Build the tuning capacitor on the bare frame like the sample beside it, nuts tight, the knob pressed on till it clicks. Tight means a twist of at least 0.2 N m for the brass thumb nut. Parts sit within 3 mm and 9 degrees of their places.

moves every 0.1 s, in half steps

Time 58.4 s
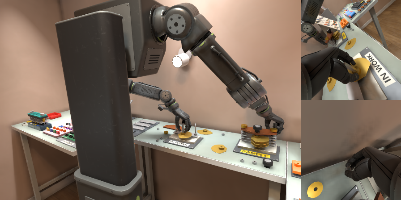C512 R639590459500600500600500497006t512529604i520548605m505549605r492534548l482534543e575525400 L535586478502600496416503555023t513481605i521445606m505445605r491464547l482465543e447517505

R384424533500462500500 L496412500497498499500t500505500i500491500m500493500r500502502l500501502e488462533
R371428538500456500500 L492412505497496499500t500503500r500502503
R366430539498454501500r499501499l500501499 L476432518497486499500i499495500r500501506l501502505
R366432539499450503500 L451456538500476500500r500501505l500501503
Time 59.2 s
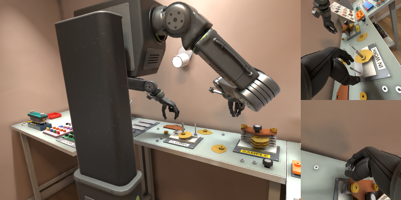C512 R597567472501600500587499549006t512529604i520548605m505549605r491535547l482535542e574523384 L518573493503600496403504522043t512488605i520433606m505433605r491466555l482467548e426510512

R366432539498440501500 L381528593498418501500
R367432540499440503500 L381530593497416502500l501500501
R367432540501440502500e532478536 L382530595497414502500
R366432542501440502500e556452552 L382530595497412502500
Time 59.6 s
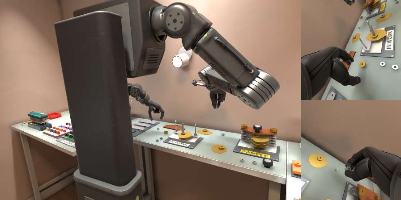C512 R575556479501600500566499575006t512529604i520548605m505549605r491535547l482535542e576522386 L499577508504600495403503475044t512489605i520433606m505432605r491466555l482467549e404512505

R367432540501440502500e571430569 L384532594498414501500
R369432539499440503500e567424585 L384538594498418501500
R371436536499442503500e555428595 L391546589498426501500l500501501
R377442534498446501500e540436602 L400554581497434502500
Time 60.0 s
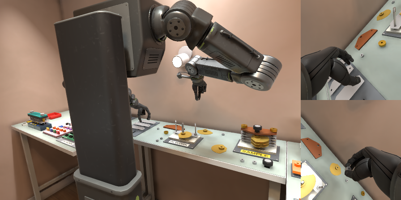C512 R556547485501600500542500591006t512529604i520548605m505549605r491535547l482535542e586511399 L482582522506600495421502438044t512489605i520433606m505432605r491466556l482467550e392512497

R382454534500452500500e522452599 L420558561498448501500
R390472531501456502500e505466596 L446556541498462501500
R402496528499462503500e496474585 L471546521501476502500
R416522524499466503500e492482571 L488528507
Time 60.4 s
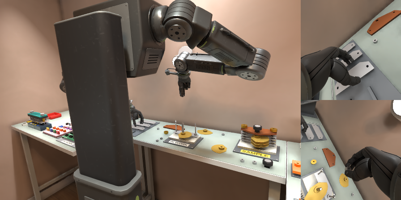C512 R536542491500600500515500599006t512529604i520548605m505549605r491535547l482535542e589505414 L471592531507600495440500420044t512489605i520433606m505432605r491466556l482468550e390515492

R434550520500468500500e487498548
R452576514500468500500e483516522
R468598508500468500500 L501500497500500500500
R482612504501470502500
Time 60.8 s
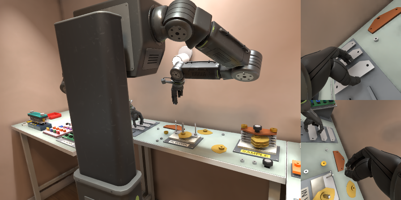C512 R528554493501600499497501600006t512529604i520548605m505549605r491535547l482535542e586506420 L471593531506600496441500419044t512489605i520433606m505432605r491466556l482468550e390516492

R490608499501474502500
R499590498501480502500
R501560497503486501500
R501532497
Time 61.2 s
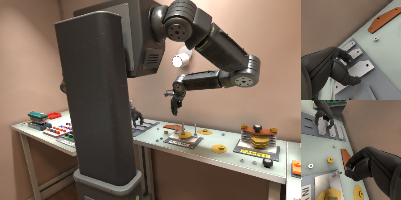C512 R527568493500600500486500599006t512529604i520548605m505549605r491535547l482535542e584511418 L471593531506600496441500419044t512489605i520433606m505432605r491466556l482468550e390516492

R501512497
hold
R501500497500500500500
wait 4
R501500497 L502498499
hold
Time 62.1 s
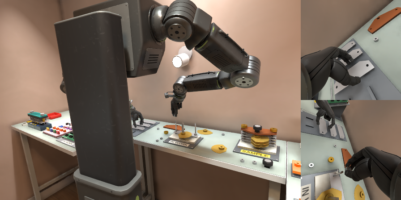C512 R527569493500600500485500599006t512529604i520548605m505549605r491535547l482535542e584511418 L471593531506600496441500420044t512489605i520433606m505432605r491466556l482468550e390516492

hold
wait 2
Lt500502500i499497500m500504498
Lt500509501i497490501m499515490
Lt500516500i495483499m499526476
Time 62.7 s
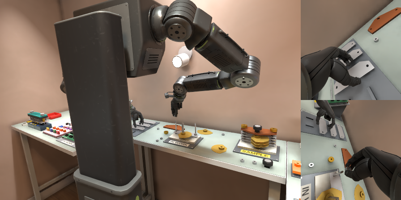C512 R527570493500600500485500599006t512529604i520548605m505549605r491535547l482535542e584511417 L471593531506600496441500420048t512494605i518426606m505442599r491466556l482468550e390516492

Lt500518499i494482498m500526465
Lt500513498m501515470
Lm501506481
hold
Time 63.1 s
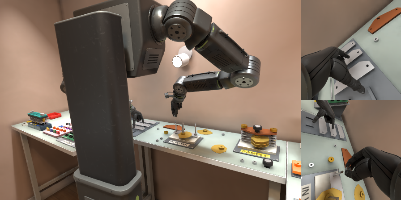C512 R527570493500600500485500599006t512529604i520548605m505549605r491535547l482535542e584511417 L471593531506600496441500420060t512510604i513411604m505463565r491466556l482468550e390516492

Lm500501496
R501500497 Lt500498501i499503501
R501508497t502510497r500501500 L500500496t500493501i499508501
R500516496i499493498 L501502494t501490498i500511497
R500522496t501509498i499494498m500495498 Lt500489494i500512492
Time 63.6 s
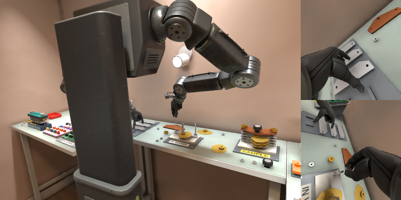C512 R527571493500600500485500599006t513529604i520548605m505548605r491536547l482535542e583512417 L471593531506600496441500420051t512505604i512419605m505464562r491466556l482468550e390516492

R501522497m500496498 Li500511487
R501522497 L501500497i500503494
R499522498 Li500503494
R499534498 Lt499504491
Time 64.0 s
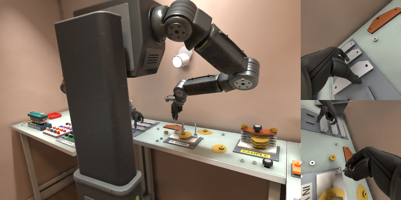C512 R527575493500600500485500599006t512529604i520547605m505548605r491536547l482535542e582513417 L472594530506600496441500420034t513493605i512429594m505464562r491466556l482468550e391517491

R499548498 L499500498t499500489
R501560497 L497508499t500498493
R501564497 L497518499t500497495
R501562497 L497526499t500498501i500503500r500500499l500500499
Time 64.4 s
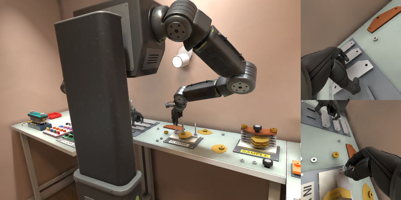C512 R527583493500600500485500599006t512529604i520547605m505549605r491536547l482535542e580517416 L471595531506600496441500420033t513493593i513431591m505464562r491466556l482468550e391517491

R501556497 L499528498t500500499i500499500r501500500l500499500
R501540497 L499526498t499499498i500499500r500499500
R501524497 L499520498r500500501
L499512498t500499498
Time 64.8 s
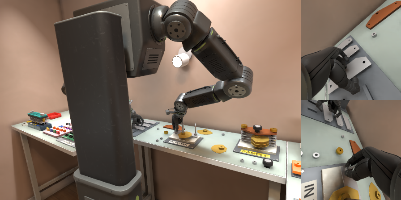C512 R527591493500600500485500599006t512529604i520547605m505549605r491536547l482535542e577520416 L471599531506600495441500419032t512491592i513430591m505464562r492466556l482467550e393519490

R501504497 L501506497t501498499i500503500
L502502496t501495499i500505500
L502500496
L502498496t501495500i501505500
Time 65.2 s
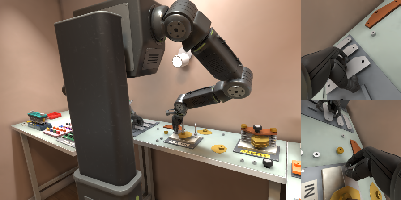C512 R527592493500600500485500599006t512529604i520547605m505549605r491536547l482535542e576520416 L471600531506600496441500420026t513487590i513434592m505464562r492466556l482467550e393520490

Lt501496500i501505500
Lt500499500i500501500
Li500502499r500500499l500500499
Lt499497499i500504498m500500498r500500497l500500498
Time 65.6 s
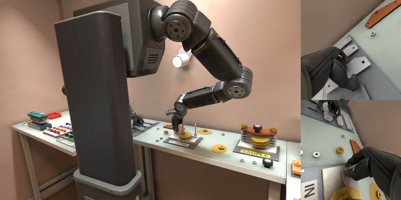C512 R527592493500600500485500599006t512529604i520548605m505549605r491536547l482535542e576520416 L471600530506600496441500420024t513486590i513436591m505464562r492466556l482467550e393520490

Lm500500497
Lt501496499i501504499l501500498
Lm500500497r500500498l501500498
Lm500500497r500500498
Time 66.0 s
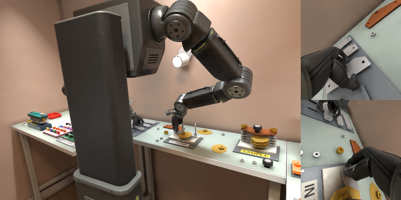C512 R527592493500600500485500599006t512529604i520548605m505549605r491536547l482535542e576520416 L471600530506600495441500420023t514485590i514437591m505464558r492466553l482467547e393520490

Lr500500498l500500498
Rt502508497m500497499 Lm500499498r500499498
R499498498t501504499i499497499m500499499 L502494499
R499496498t500499500i500501500m500501500 L501486497
R499484498i500501500 L502470496
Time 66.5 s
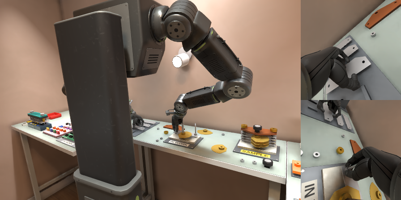C512 R527592493500600500485500599008t513528604i520548606m505550605r491536547l482535542e576520416 L472600530506600495441500420023t514485590i514437591m505463556r492466550l482467546e393519490

R501468497t500498500i500502500m500502500 L504450495
R501440497t500498500i500502500m500502500 L511430491
R499412498t500496500i500504500m500504500e532464506 L521414485
R503398493t500494500i500508500m500507500r500499504l500499501 L540412473
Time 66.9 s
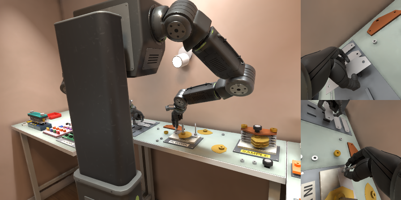C512 R527584493500600500485500599013t512526604i520551606m505552605r491536547l482535542e579517416 L473590529507600496441500419023t514485590i514437591m505463556r492466550l482467546e390516491

R507400489500502500500r500499503l500499504 L556418461e513496518
R524420471500504500500r500498506 L576430448e536514513
R543444447500508500500t501500500i499500500m500500501r500500503l501499505 L592442436e557532509
R566476421500512500500t500499500i500501500m500501500r500500503 L607458426e578550501
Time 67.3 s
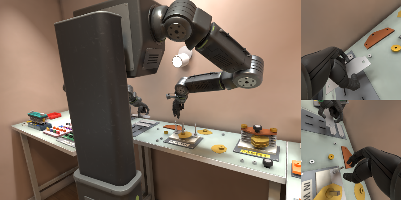C512 R530569489500600501487499599024t512521604i520558606m505558605r491534552l482533547e586510413 L484578522506600496441500419023t514485590i514436591m505463556r492466550l482467546e394517493

R583502399500516500500r500500502l501499503 L617472420
R593520385498520501500 L626480414
R599532379498522501500t500499500r500500501 L627484413
R599538379500524500500r500500501 L628486411e629552476
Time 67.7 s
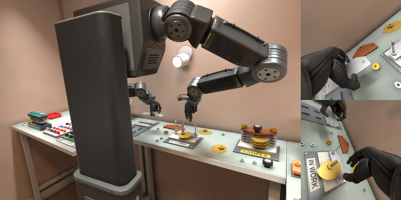C512 R545571472500600500498500600025t512520604i520559606m505559605r491534554l482532549e591503393 L504574509506600496441500419023t514485590i514436591m505463556r492466550l482467546e411528491

R599542379499526498500 L626486412e631542472
R597542380499526498500 L627486413e635532467
R597542380499526498500 L627486413e635524460
R599542379500526500500 L622488417
